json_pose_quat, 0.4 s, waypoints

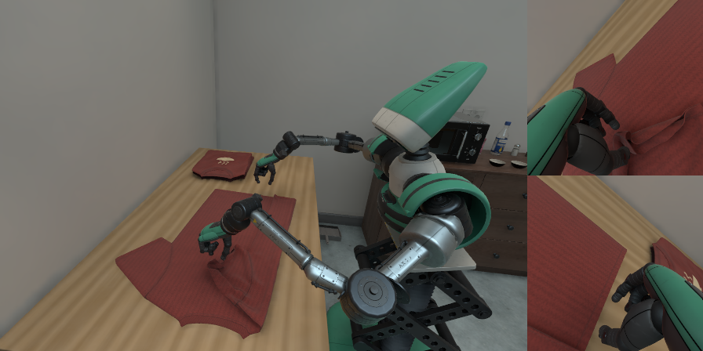R 571 -265 885, -1 0 -100, 100 -7 -1, 22, tips 15 21 125, 15 72 125, 7 44 74, -10 40 66, -21 39 60. L 652 210 864, -1 0 -100, -96 29 1, 15, tips 15 -26 124, 15 -68 125, 6 -43 75, -10 -40 66, -21 -39 59. Base. Camera 457 855 1434, 9 -90 -42, -99 -12 4
{"right": {"position": [0.571, -0.265, 0.885], "rotation": [0.003, -0.733, -0.680, 0.002], "gripper": 0.022, "thumb": [0.015, 0.021, 0.125], "index": [0.015, 0.072, 0.125], "middle": [0.007, 0.044, 0.074], "ring": [-0.010, 0.040, 0.066], "little": [-0.021, 0.039, 0.060]}, "left": {"position": [0.652, 0.210, 0.864], "rotation": [0.003, 0.595, -0.803, -0.002], "gripper": 0.015, "thumb": [0.015, -0.026, 0.124], "index": [0.015, -0.068, 0.125], "middle": [0.006, -0.043, 0.075], "ring": [-0.010, -0.040, 0.066], "little": [-0.021, -0.039, 0.059]}, "base": [0.000, 0.000, 0.000]}

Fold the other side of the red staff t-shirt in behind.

{"right": {"index": [0.015, 0.073, 0.125]}, "left": {"position": [0.653, 0.208, 0.862], "rotation": [0.005, 0.454, -0.891, 0.001], "index": [0.015, -0.067, 0.125], "little": [-0.021, -0.040, 0.059]}}
